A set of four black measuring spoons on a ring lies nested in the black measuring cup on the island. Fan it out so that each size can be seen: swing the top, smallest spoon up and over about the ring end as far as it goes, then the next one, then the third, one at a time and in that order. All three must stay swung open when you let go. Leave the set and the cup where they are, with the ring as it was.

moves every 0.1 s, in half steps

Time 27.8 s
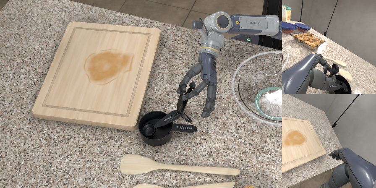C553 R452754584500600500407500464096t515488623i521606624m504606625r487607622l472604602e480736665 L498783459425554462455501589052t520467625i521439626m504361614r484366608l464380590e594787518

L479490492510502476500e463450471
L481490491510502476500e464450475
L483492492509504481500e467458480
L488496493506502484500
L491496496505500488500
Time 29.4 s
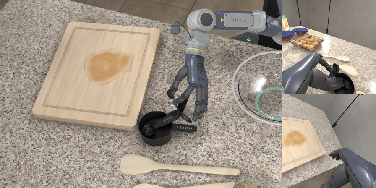C553 R452754584500600500407500464096t515488623i521606624m504606625r487607622l472604602e480736665 L492782456439573470458503591052t520467625i521439626m504361614r484366608l464380590e584775511

L515498510494502514500
L522500512493500519500
L525502514492500521500
L522504512490500524500e538540522
L522504512490500524500e536538525
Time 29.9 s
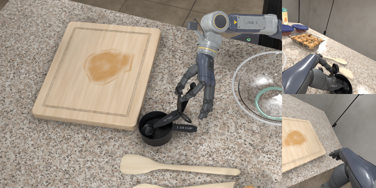C553 R452754584500600500407500464096t515488623i521606624m504606625r487607622l472604602e480736665 L497783458426557465458502591052t520467625i521439626m504361614r484366608l464380590e593784516

L520504511492500521500
L517504510494500516500
L512502507495500512500
L508502506496500509500
L506500505
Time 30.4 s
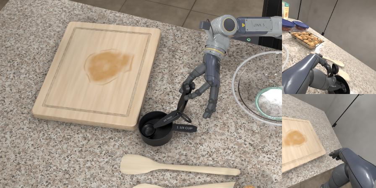C553 R452754584500600500407500464096t515488623i521606624m504606625r487607622l472604602e480736665 L500783460419546462458501591052t520467625i521439626m504361614r484366608l464380590e599792522

L503498503
hold
hold
hold
Lt499508500i500496500
Lt500508500
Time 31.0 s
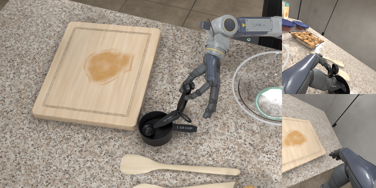C553 R452754584500600500407500464096t515488623i521606624m504606625r487607622l472604602e480736665 L501783460419546462458501591056t520471625i521438626m504361614r484366608l464380590e600793522

Lt500508500i499496500
Lt500506500i500496500
Lt500502500i500496500
Li501496500
Lt500499500
hold
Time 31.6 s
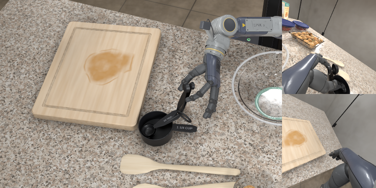C553 R452754584500600500407500464096t515488623i521606624m504606625r487607622l472604602e480736665 L501783460419546462458501591066t520476625i521431626m504361614r484366608l464380590e600793522

Li500500499
Li500501499
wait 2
L493494498504500486500
L484490494511498472500
L480486495515498466500e453432453
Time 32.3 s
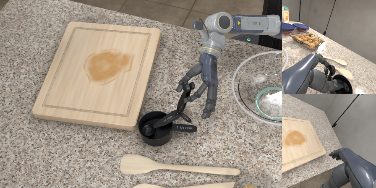C553 R452754584500600500407500464096t515488623i521606624m504606625r487607622l472604602e480736665 L498783459427558465457501590065t520476625i521431625m504361614r484366608l464380590e596788518

L480488495515500465500e451430460
L482490495515500465500e446436470
L482492497515500466500e441440477
L482492497515500466500
L480492495515498466500
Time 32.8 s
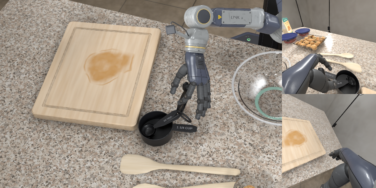C553 R452754584500600500407500464096t515488623i521606624m504606625r487607622l472604602e480736665 L494782457448581474458502591065t520476625i521431625m504361614r484366608l464380590e582770510

L480494495515498466500
L477496494515500466500
L475500493515500466500
L473504491513500467500
L466514489509500474500
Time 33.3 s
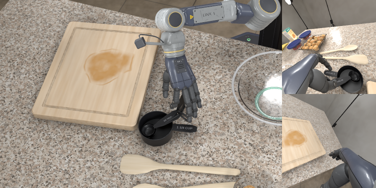C553 R452754584500600500407500464096t515488623i521606624m504606625r487607622l472604602e480736665 L487783455479597488458502591065t520476625i521431625m504361614r484366608l464380590e561756513

L458524485508500483500
L458540485
L463552488498498501500
L474560489495498506500
L488560493496500507500
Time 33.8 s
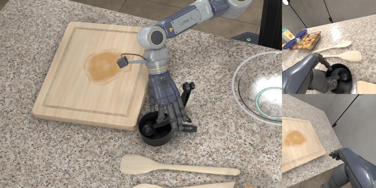C553 R452754584500600500407500464096t515488623i521606624m504606625r487607622l472604602e480736665 L478795451483598491458501591065t520476625i521431625m504361614r484366608l464380590e542752524

L498554499496500507500
L502544501
L506534505
L507524504499500498500
L506512505
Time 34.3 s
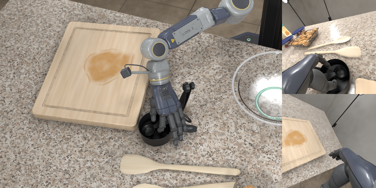C553 R452754584500600500407500464096t515488623i521606624m504606625r487607622l472604602e480736665 L477807450480597489458502591065t520476625i521431625m504361614r484366608l464380590e543759524

hold
hold
hold
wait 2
L506496505
hold
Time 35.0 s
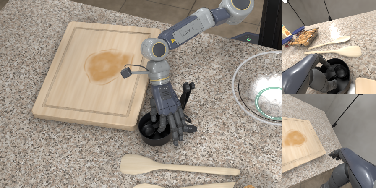C553 R452754584500600500407500464096t515488623i521606624m504606625r487607622l472604602e480736665 L478807450481597489458502591065t520476625i521431625m504361614r484366608l464380590e544759523

hold
L502498506
hold
Lt499504500i500504501
Lt501489499i501504500
Li501504500
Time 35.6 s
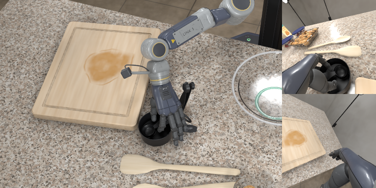C553 R452754584500600500407500464096t515488623i521606624m504606625r487607622l472604602e480736665 L477807451481597489458502591063t520476625i521434626m504361614r484366608l464380590e544760523

Li500504500
Li500504500
Lt500499500i500504500
Li500504500
Li499504500
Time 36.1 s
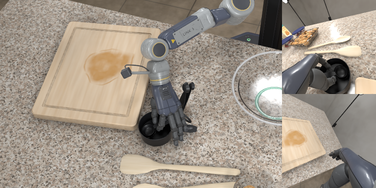C553 R452754584500600500407500464096t515488623i521606624m504606625r487607622l472604602e480736665 L477807451481597489458502591052t521467625i522438626m504361614r484366608l464380590e544760523

Li499504500
Li499504500
Lt500498500i499506499
Lt500497500
Lt500496500
L504496505
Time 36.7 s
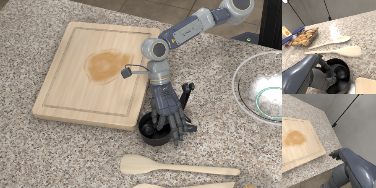C553 R452754584500600500407500464096t515488623i521606624m504606625r487607622l472604602e480736665 L478807451480597489458502591052t520468625i521441627m504361614r484366608l464380590e544759523

L501490504
L500484500500502500500
L498478501500504500500
L500476500498504501500
L502472501498504501500
